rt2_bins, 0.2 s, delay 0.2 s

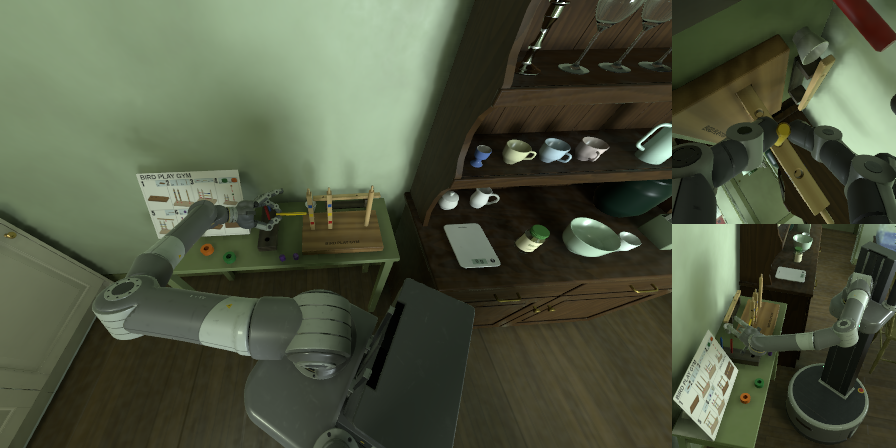R 504 -368 923, -46 -74 -50, 44 -67 59, 5, tips 0 -16 174, 30 94 176, 0 12 177, -30 95 177. Base. Head -62 52. Camera -25 90 1693, 29 -54 -79, -88 -47 0

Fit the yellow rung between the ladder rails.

0 122 125 128 128 128 128 255 128 128 128 128 128 128 128 128 128 128 128 128 128 128 128 128 128
